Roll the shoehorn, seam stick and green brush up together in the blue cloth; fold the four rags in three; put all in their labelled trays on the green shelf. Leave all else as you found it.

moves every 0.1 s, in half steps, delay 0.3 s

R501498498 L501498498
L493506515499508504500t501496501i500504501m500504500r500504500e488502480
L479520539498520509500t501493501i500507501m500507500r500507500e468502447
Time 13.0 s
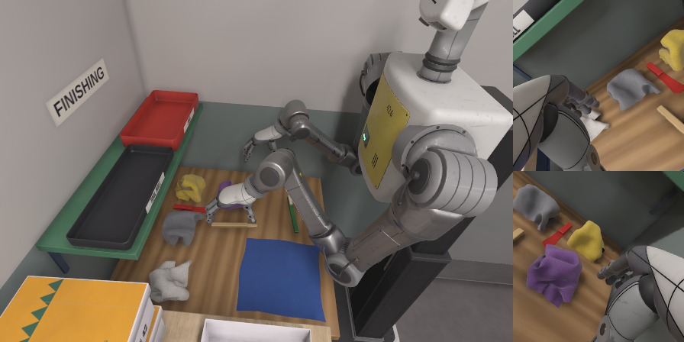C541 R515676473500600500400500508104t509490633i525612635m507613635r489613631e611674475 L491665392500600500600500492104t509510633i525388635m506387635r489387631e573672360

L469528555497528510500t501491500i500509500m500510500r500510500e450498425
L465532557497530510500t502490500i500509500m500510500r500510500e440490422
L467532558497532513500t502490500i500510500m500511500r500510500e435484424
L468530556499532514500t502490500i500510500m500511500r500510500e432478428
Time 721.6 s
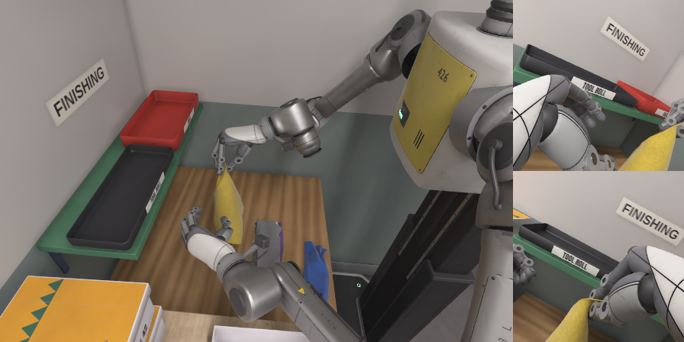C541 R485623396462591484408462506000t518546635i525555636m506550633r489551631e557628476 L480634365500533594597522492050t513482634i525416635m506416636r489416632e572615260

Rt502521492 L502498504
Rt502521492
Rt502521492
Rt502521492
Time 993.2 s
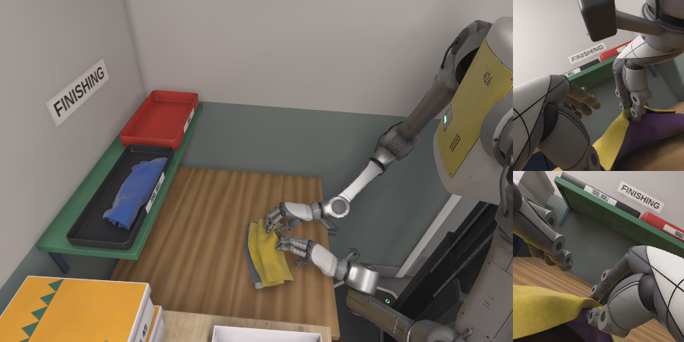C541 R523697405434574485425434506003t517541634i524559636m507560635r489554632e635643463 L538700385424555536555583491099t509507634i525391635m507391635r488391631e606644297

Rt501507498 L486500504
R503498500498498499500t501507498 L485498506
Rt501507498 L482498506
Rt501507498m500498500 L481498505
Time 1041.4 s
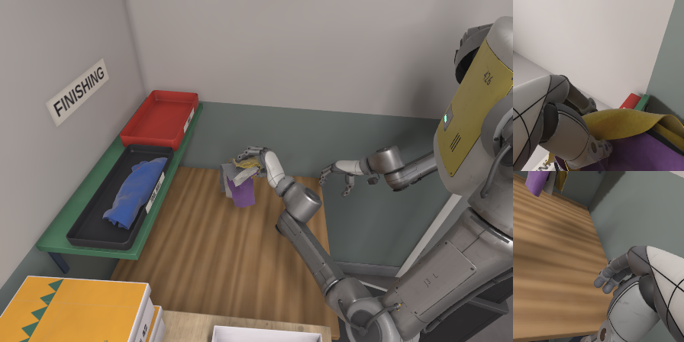C541 R581685445486599501419488557069t512508634i525594635m507594636r489594632e692632459 L499639424417536542506581442007t516463635i525440636m507441635r489445632e567638306

Lt501489497
Lt501489497
Lt501489497
L512512504506500499500t501489497
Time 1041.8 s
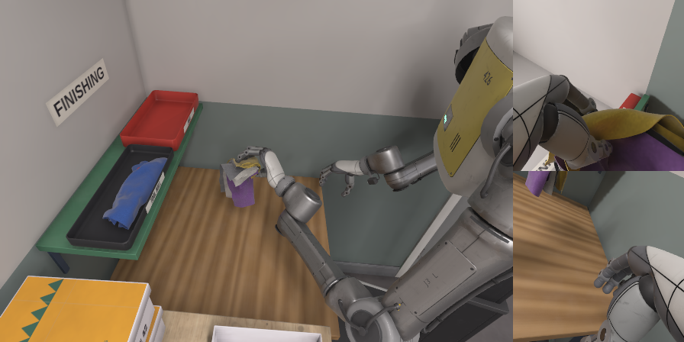C541 R581685445486599501419488557069t512508634i525594635m507594636r489594632e692632459 L498639424417536542506581442007t516463635i525440636m507441635r489445632e567638306

L525530510510498497500t501489497
L533542513511496496500t501489497
L534546514511494496500t501489497
L530544514511494496500t501489497
L529544512511496496500t501489497
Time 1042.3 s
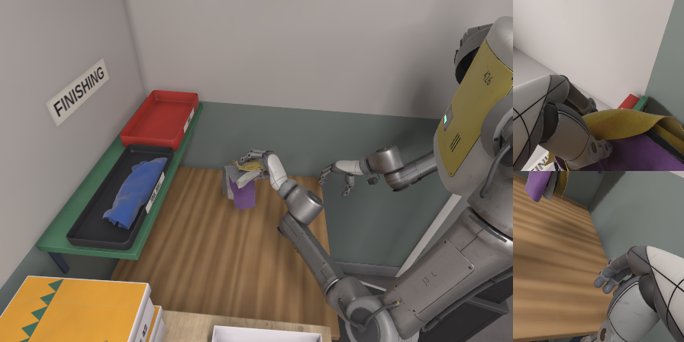C541 R581685445486599501419488557069t512508634i525594635m507594636r489594632e692632459 L501642426417535543507583445007t516463635i525440636m507441635r489445632e567639306

L527542508511496496500t501489497
L525540507511496496500t501489497
L525540504508496496500t501489497
L523538503508498496500t501489497
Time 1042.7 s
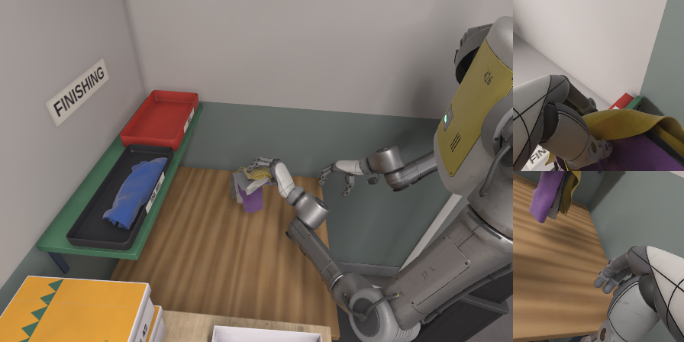C541 R581685445486599501419488557069t512508634i525594635m507594636r489594632e692632459 L508653429416534543512588453007t516463635i525440636m507441635r489445632e570641311

L522538502508498496500t501489497
L520536500508498496500t501489497
L517534501507498495500t501489497
L513530500507500495500t501489497
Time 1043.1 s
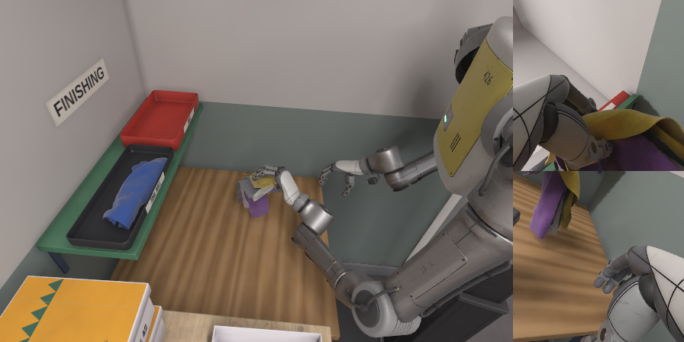C541 R581685445486599501419488557069t512508634i525594635m507594636r489594632e692632459 L512662430416533543515590459007t516463635i525440636m507441635r489445632e573642316

L508526496505500497500t501489497
L503522492501498496500t501489497
L500520487t501489497
L500518484499498494500t501489497
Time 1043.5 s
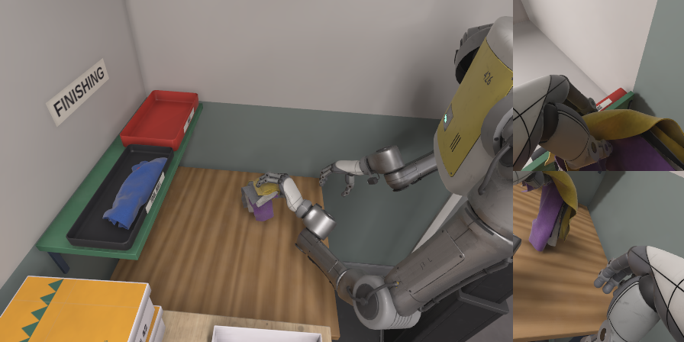C541 R581685445486599501419488557069t512508634i525594635m507594636r489594632e692632459 L515668431417533544518592464007t516463635i525440636m507441635r489445632e575643319

L500516480t501489497
L500516477501498496500t501489497
L499516476499496494500t501489497
L499518476498496493500t501489497
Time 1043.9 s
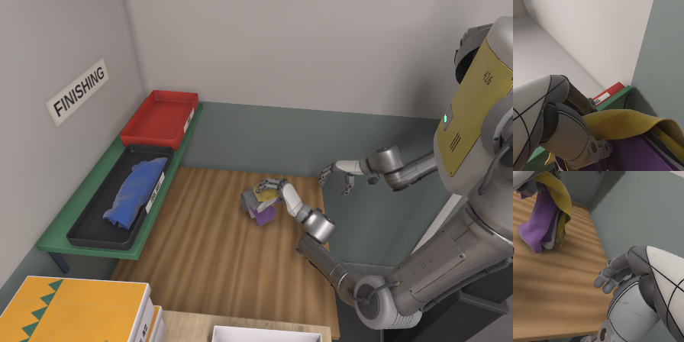C541 R581685445486599501419488557069t512508634i525594635m507594636r489594632e692632459 L515673428418536544521591465007t516463635i525440636m507441635r489445632e576643319

L498518473498496493500t501489497
L498518470498496493500t501489497
L499518469495496493500t501489497e518504481
L500518467495496493500t501489497
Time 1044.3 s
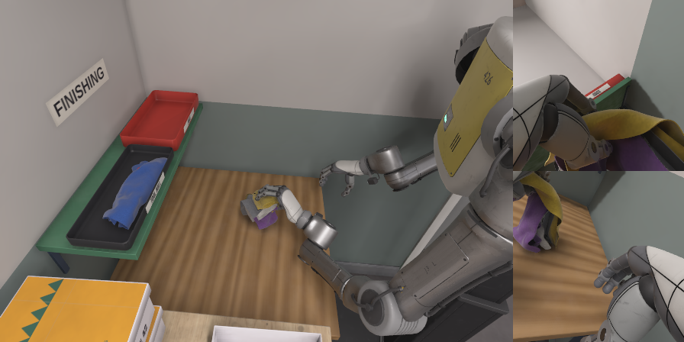C541 R581685445486599501419488557069t512508634i525594635m507594636r489594632e692632459 L515678423418540542526590464007t516463635i525440636m507441635r489445632e577643317

L500518467498496493500t501489497
L498516468498496493500t501489497
L496516469498494493500t501489497
L498518470499494492500t501489497
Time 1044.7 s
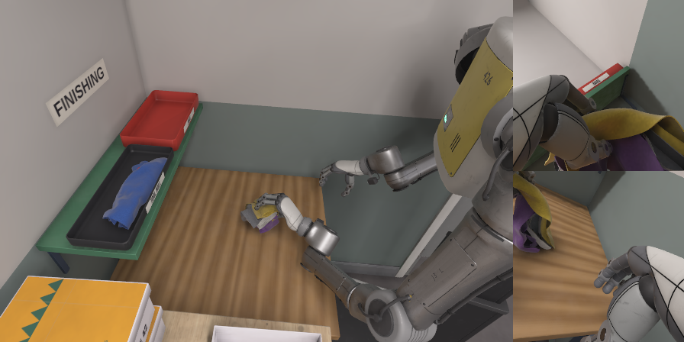C541 R581685445486599501419488557069t512508634i525594635m507594636r489594632e692632459 L514682417419545538531587463007t516463635i525440636m507441635r489445632e580644313

L499520472501494493500t501489497
L499518472501494493500t501489497
L499518472501494493500t501489497
L499518472502494491500t501489497
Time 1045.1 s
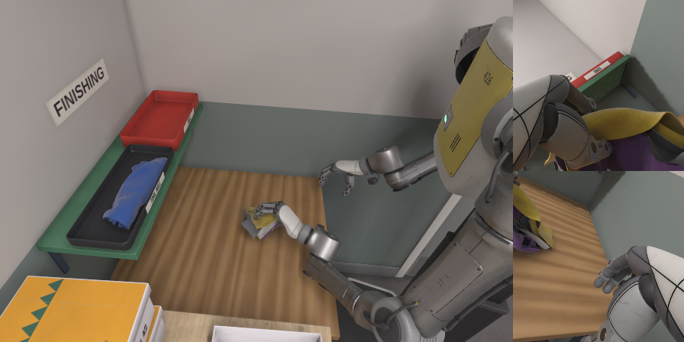C541 R581685445486599501419488557069t512508634i525594635m507594636r489594632e692632459 L514686411421550535538585463007t516463635i525440636m507441635r489445632e582644309

L498518473502494491500t501489497
L499518476501494493500t501489497
L500518477502494491500t501489497
L500518477506494487500t501489497
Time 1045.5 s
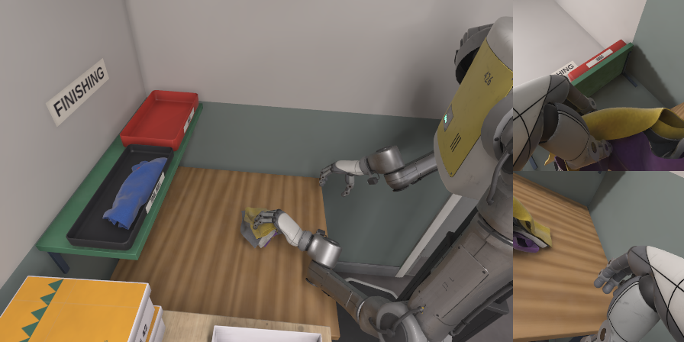C541 R581685445486599501419488557069t512508634i525594635m507594636r489594632e692632459 L513691405422554532544583466007t516463635i525440636m507441635r489445632e584644307

L499518479508494486500t501489497
L499516479508494486500t501489497
L498516480508492486500t501489497
L499518482508492486500t501489497
